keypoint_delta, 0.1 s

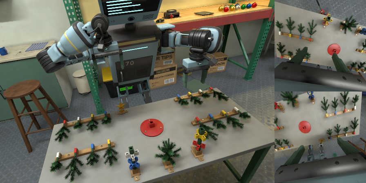R -163 326 700, 0 100 0, -97 0 -24, 110. L 235 410 647, 0 100 -1, -97 0 -24, 83. Base. Camera 769, -5 56 83, 100 9 0

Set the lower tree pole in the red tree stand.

R500500500 L502541467536499496472499480 B500500500
